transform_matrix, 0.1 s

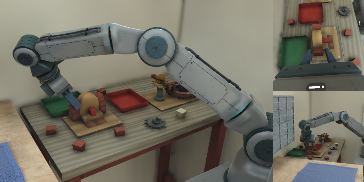R 507 376 75, 3 -53 -85, -100 -6 1, 47. Camera -276 634 497, 76 -49 -42, -52 -85 4
matrix: 0.054 -0.998 0.027 0.507 -0.845 -0.061 -0.531 0.376 0.532 0.006 -0.847 0.075; gripper: 0.047

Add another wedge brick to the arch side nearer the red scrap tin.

matrix: 0.062 -0.998 0.032 0.508 -0.845 -0.069 -0.531 0.380 0.532 0.006 -0.847 0.100
